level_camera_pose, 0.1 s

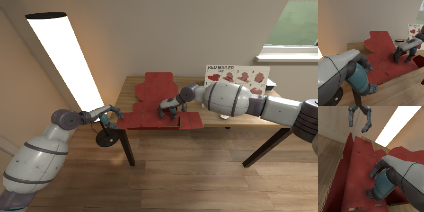R 52 607 547, 1 100 0, -91 1 41, 43, tips 21 26 153, 30 89 154, 6 90 154. L -231 546 455, 57 82 3, -9 10 -99, 49, tips 21 -23 153, 30 -93 154, 6 -93 154. Base. Head 0 43. Camera 1411, 0 68 73, 100 0 0
R513652387501600500409501541043t500500500i500500500m500500500 L442636364557582503491510401049t500500500i500500500m500500500 B500500500 E500500

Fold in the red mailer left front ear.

R512654387501600500409501541043t500499500m500499500 L444643359562578509503510401050
